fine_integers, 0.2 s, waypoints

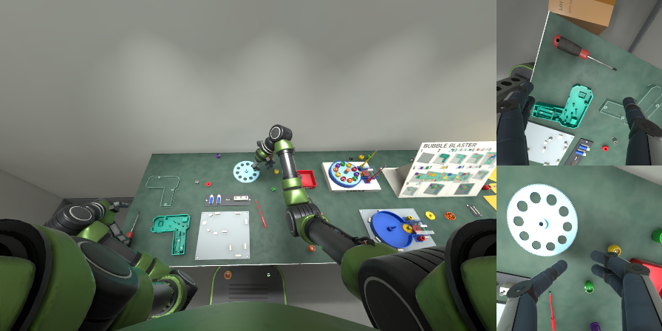R 607 -78 846, 8 -3 -100, 38 -92 6, 34, tips 0 -27 145, 12 25 146, -12 25 146. L 298 481 913, 1 0 -100, 94 34 1, 126, tips 0 75 145, 12 -74 147, -12 -74 147. Base. Head 0 54. Camera 106 1 1565, 58 0 -81, 0 -100 0
60747,-7797,84621,30345,5978,1168,3436,0,-2655,14542,1151,2481,14646,-1152,2502,14633,29796,48101,91310,18018,25666,95,12610,0,7518,14543,1151,-7409,14653,-1152,-7409,14653,0,0,0,-5,9495

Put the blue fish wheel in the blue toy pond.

63192,-1850,84430,30352,5651,187,3469,0,-2725,14546,1152,2490,14640,-1152,2512,14627,29784,48098,91313,18019,25667,109,12610,0,7518,14543,1152,-7409,14652,-1151,-7409,14652,-1,-15,0,-6,9492
